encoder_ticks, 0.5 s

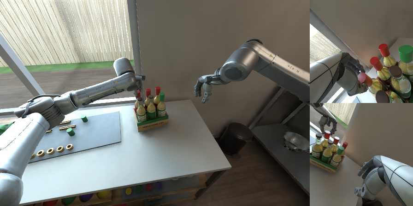R joints 60 66 -37 110 -114 82 -138, 605 -220 1132, 0 0 -100, 98 18 0, 35, tips 14 25 134, 26 76 136, 7 77 135, -11 44 71. L joints 65 41 -57 98 44 -79 60, 750 117 1057, 0 0 -100, -99 11 0, 30, tips 15 -27 135, 26 -73 136, 7 -72 136, -11 -46 60. Torso joints 780. Base. Camera 142 0 1488, 76 1 -65, 1 -100 0
2728,2798,1627,3304,753,2980,475,35,14,25,134,26,76,136,7,77,135,-11,44,71,2787,2518,1402,3166,2553,1152,2729,30,15,-27,135,26,-73,136,7,-72,136,-11,-46,60,780,0,0,2048

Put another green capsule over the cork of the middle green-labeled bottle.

2728,2798,1627,3304,753,2980,475,35,14,25,134,26,76,136,7,77,135,-11,44,71,2789,2517,1402,3165,2554,1151,2729,40,14,-22,135,26,-78,136,7,-78,136,-11,-43,69,780,0,0,2048
